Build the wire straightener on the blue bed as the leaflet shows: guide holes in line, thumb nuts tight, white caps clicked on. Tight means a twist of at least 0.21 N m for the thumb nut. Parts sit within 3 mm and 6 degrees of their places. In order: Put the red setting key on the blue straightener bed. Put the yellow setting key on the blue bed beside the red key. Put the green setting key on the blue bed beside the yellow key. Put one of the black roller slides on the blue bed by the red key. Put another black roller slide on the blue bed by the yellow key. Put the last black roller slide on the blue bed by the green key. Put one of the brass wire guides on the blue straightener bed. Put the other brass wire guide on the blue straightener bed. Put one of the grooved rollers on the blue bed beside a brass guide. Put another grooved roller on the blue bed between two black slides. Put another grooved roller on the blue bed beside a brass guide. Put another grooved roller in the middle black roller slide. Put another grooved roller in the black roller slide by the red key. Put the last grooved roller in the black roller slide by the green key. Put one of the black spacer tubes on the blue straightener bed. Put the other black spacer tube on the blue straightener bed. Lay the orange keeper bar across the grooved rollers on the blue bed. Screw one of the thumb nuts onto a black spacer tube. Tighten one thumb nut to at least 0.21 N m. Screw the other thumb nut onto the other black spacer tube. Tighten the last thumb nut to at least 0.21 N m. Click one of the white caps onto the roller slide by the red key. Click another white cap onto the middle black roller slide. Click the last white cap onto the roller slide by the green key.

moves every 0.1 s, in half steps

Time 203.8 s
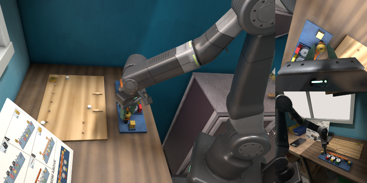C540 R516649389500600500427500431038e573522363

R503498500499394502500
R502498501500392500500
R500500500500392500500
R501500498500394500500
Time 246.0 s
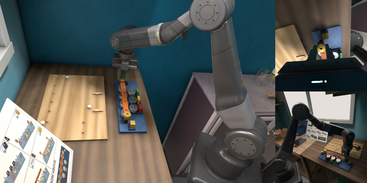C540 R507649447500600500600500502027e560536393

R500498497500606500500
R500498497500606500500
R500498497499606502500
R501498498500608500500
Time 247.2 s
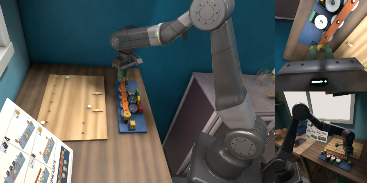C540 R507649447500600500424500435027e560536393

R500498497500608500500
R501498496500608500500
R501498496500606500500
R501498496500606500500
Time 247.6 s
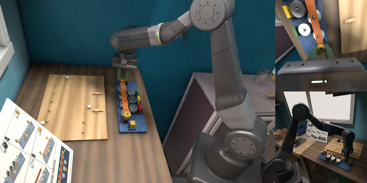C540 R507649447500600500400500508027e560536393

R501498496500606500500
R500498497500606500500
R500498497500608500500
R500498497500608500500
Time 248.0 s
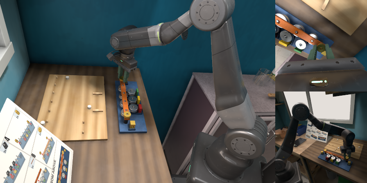C540 R507649447500600500435500576027e560536393

R500498497500606500500
R500498497500606500500
R500498497500606500500
R500498497500600500500
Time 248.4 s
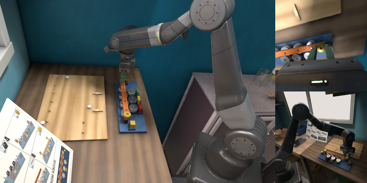C540 R507649447500600500507500600027e560536393

R500498497500564500500
R500498497500524500500
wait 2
R500498497500500500511
hold
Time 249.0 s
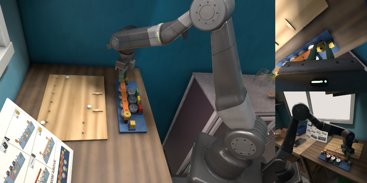C540 R507649447500600500536500593027e560536393

hold
hold
hold
hold
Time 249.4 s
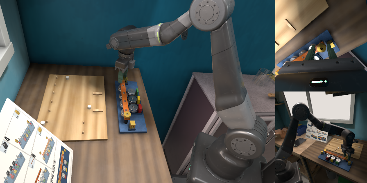C540 R507649447500600500536500593038e560536393

R504500498500492500500
R504500498500456500500
R501498498500416500500
R501498498500396500500
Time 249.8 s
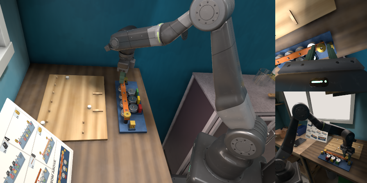C540 R507649447500600500505500600038e560536393

R501498498500394500500
R501498498500394500500
R501498498500394500500
R501498498500392500500
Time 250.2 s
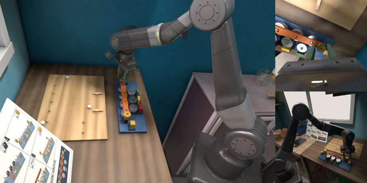C540 R507649447500600500433500574038e560536393

R501498498500392500500
R501498498500394500500
R501498498500394500500
R501498498500394500500
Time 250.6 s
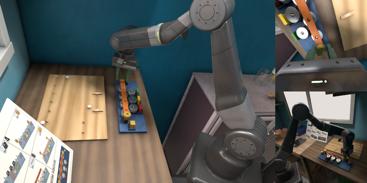C540 R507649447500600500401500515038e560536393

R501498498500394500500
R501500498500394500500
R501500498500394500500
R501498498500394500500
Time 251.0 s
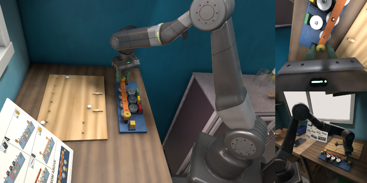C540 R507649447500600500419500441038e560536393

R501498498500392500500
R501498498500392500500
R501498498500394500500
R501498498500394500500
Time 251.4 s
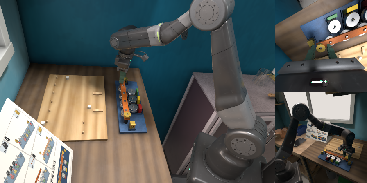C540 R507649446500600500485500401038e560536393

R501498498502394501500
R501498498502394501500
R501498498500394500500
R501500498500392500500
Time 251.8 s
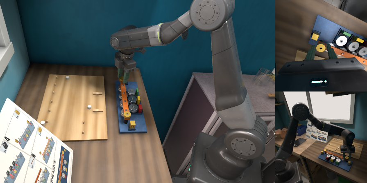C540 R507649446500600500567500426038e560536393

R501500498500392500500
R501498498502394501500
R501498498502394501500
R501498498500394500500
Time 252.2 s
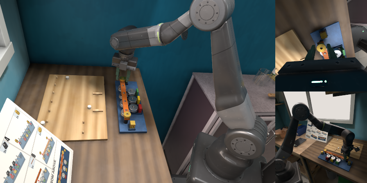C540 R507649446500600500600500495038e560536393

R501498498500400500500
R501498498500436500500
hold
hold
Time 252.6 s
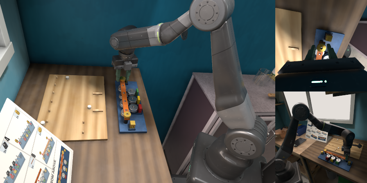C540 R507649446500600500591500542038e560536393

R501498498500500500462
hold
hold
hold
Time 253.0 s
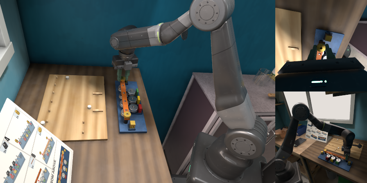C540 R507649447500600500591500542027e560536393

hold
hold
R500500500502508501500
R500500500502544501500
R500500497500584500500
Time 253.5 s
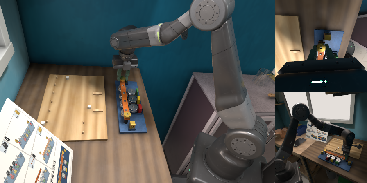C540 R507649447500600500596500530027e560536393

R500500497500602500500
R501500498502606501500
R501500498500608500500
R501500498500608500500
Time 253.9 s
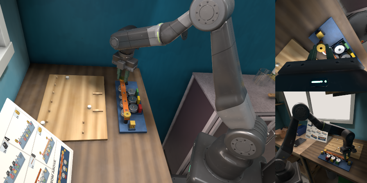C540 R507649447500600500584500446027e560536393

R501500498500606500500
R501500498500606500500
R501500498500608500500
R501500498500608500500
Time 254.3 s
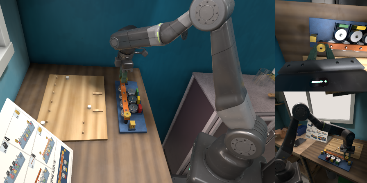C540 R507649447500600500521500402027e560536393

R503500497500606500500
R503500497500606500500
R503500497500606500500
R503500497500606500500
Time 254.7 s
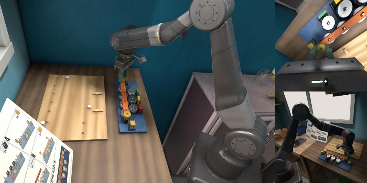C540 R507649447500600500447500415027e560536393

R503500497500608500500
R501500496500608500500
R501500496500606500500
R501500496500606500500
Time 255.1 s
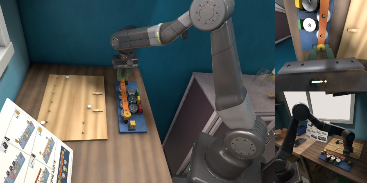C540 R507649447500600500402500478027e560536393

R501500496500606500500
R501500496500608500500
R501500496500608500500
R501500496500606500500
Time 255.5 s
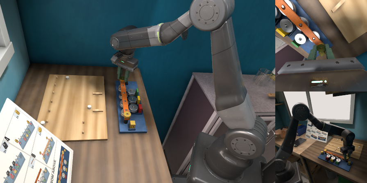C540 R507649447500600500416500554027e560536393

R501500496500606500500
R500500494500606500500
R498500496500606500500
R498500496500606500500
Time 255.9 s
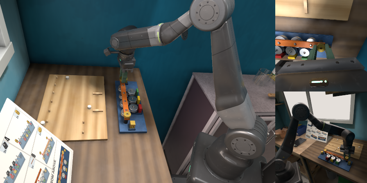C540 R507649447500600500478500598027e560536393

R498500496500608500500
R500500497500600500500
R500500497500564500500
hold
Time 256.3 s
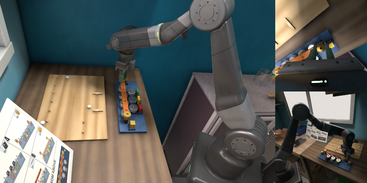C540 R507649447500600500534500594027e560536393

hold
hold
R500500497500500500511
hold
hold
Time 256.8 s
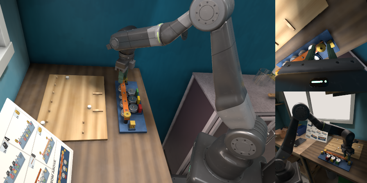C540 R507650447500600500536500593038e560536393

R500498497
R501496498499474502500
R501498498499434502500
R501498498500404500500
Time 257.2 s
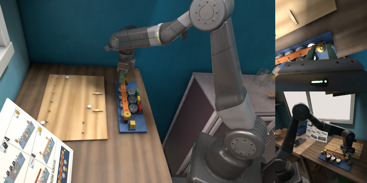C540 R507649446500600499505501600038e560536393

R501498498502394501500
R501498498502394501500
R503498500500394500500
R501498498500394500500
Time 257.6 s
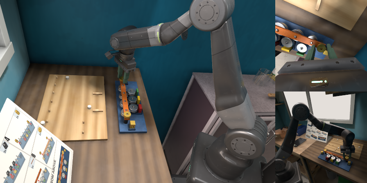C540 R507649447500600500433500574038e560536393

R501500498500394500500
R501500498500392500500
R501498498500392500500
R501498498500394500500
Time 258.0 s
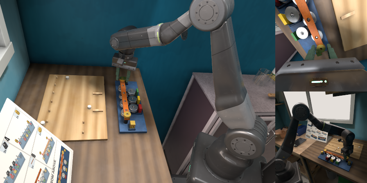C540 R507649447500600500400500505038e560536393

R501498498500394500500
R501498498500394500500
R501498498500394500500
R501498498500394500500
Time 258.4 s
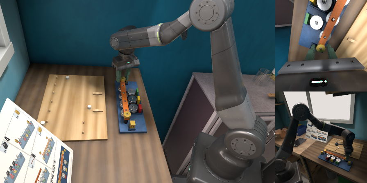C540 R507649447500600500420500441038e560536393

R501498498500394500500
R501498498502392501500
R501500498502392501500
R501498498500394500500
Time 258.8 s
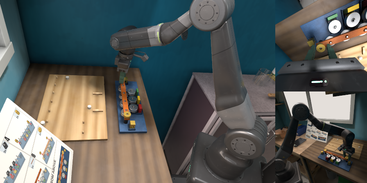C540 R507649446500600500495500400038e560536393

R501498498500394500500
R501498498500394500500
R501500498500394500500
R501500498500394500500
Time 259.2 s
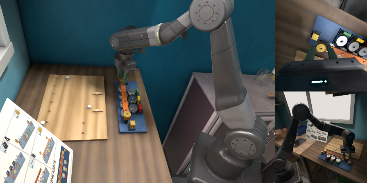C540 R507650446500600499567499426038e560537393

R501498498502394501500
R503498500502392501500
R501498498500392500500
R501498498500394500500
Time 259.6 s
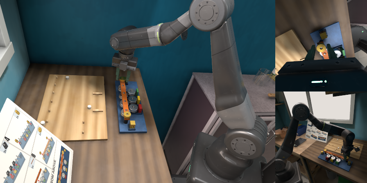C540 R507649447500600500600500495038e560536393

R501498498500394500500
R501498498500416500500
R501498498500458500500
hold
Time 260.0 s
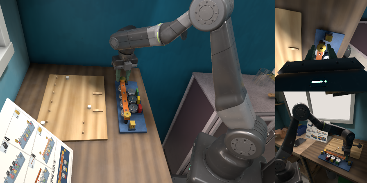C540 R507649447500600500591500542038e560537393

hold
R501500498502502501462
hold
R501498498500500500500
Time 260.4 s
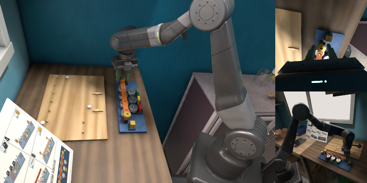C540 R507650447500600500591500541037e560536393

hold
hold
hold
R500498497500524500500
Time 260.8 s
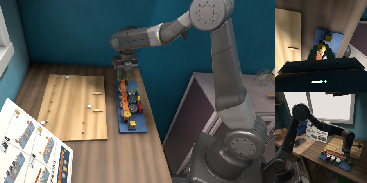C540 R507649447500600500592500540027e560536393

R500498497500564500500
R500498497499596502500
R501498498500606500500
R501498498500608500500
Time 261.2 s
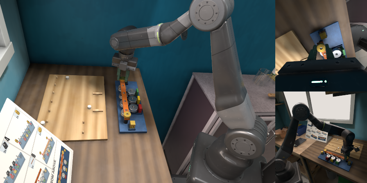C540 R507650447500600500596500473027e560536393

R501498498500606500500
R501498498500606500500
R501498498500606500500
R501498498500608500500
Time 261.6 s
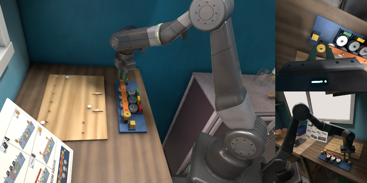C540 R507650447500600500549500413027e560537393

R501498498500608500500
R501498498500606500500
R501498496500606500500
R501498496500608500500
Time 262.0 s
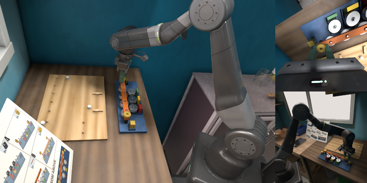C540 R507650447500600500473500404027e560536393

R501498496500608500500
R503498497500606500500
R503498497500606500500
R501498496500606500500
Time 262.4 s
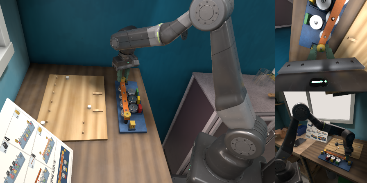C540 R507650447500600500418500443027e560536393

R501498496500606500500
R501498496500606500500
R501498496500608500500
R501498496500608500500
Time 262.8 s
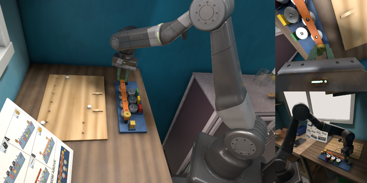C540 R507650447500600500402500517027e560536393

R501498496500606500500
R501498496500606500500
R500498497500606500500
R500498497500608500500
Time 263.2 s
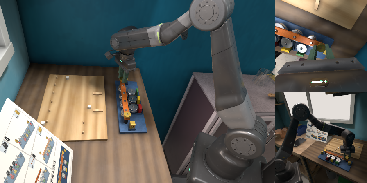C540 R507650447500600500451500587027e560536393

R500498497500608500500
R500498497500606500500
R500498497500606500500
R500498497500584500500
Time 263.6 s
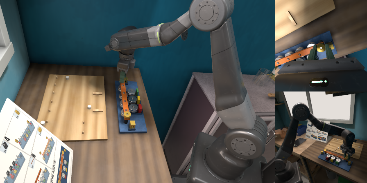C540 R507650447500600500525500597027e560537393

R500498497500542500500
hold
hold
R500498497499498502511
hold
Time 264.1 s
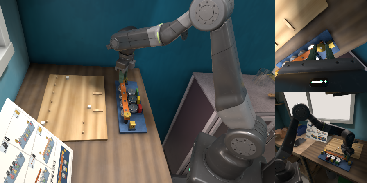C540 R507650447500600500535500594027e560536393

hold
R500498497500500500500
hold
hold
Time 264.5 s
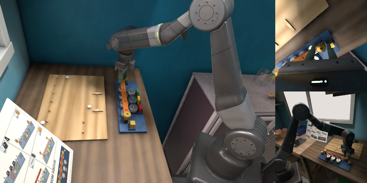C540 R507650447500600500536500593038e560536393

R501498498500492500500
R501498498500456500500
R501498498500416500500
R501498498500396500500
